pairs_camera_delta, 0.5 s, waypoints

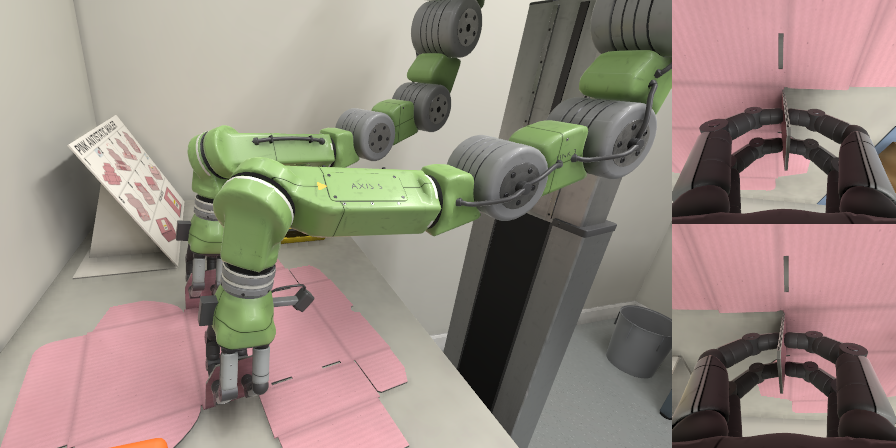R -240 123 650, -22 93 30, 45 37 -81, 0, tips 18 -8 130, 18 7 130, -18 6 131, -18 -8 130. L -136 209 465, -22 92 32, 45 38 -80, 0, tips 18 7 130, 18 -7 131, -18 -7 131, -18 8 130. Base. Camera 410, 7 -92 -39

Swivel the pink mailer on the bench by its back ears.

R: position x=+0 y=+0 z=+1 rotation rx=+0.2 ry=-0.1 rz=+0.1 grip=+5 thumb thumb_x=+0 thumb_y=-4 thumb_z=+0 index index_x=+0 index_y=+3 index_z=+0 middle middle_x=+0 middle_y=+3 middle_z=+0 ring ring_x=+0 ring_y=-3 ring_z=+1 | L: position x=+1 y=+0 z=-1 rotation rx=-0.2 ry=+0.0 rz=-0.1 grip=+4 thumb thumb_x=+0 thumb_y=+3 thumb_z=+0 index index_x=+0 index_y=-2 index_z=+0 middle middle_x=+0 middle_y=-2 middle_z=+0 ring ring_x=+0 ring_y=+3 ring_z=+1 | base forward=+0 left=+0 turn_left=+0.0
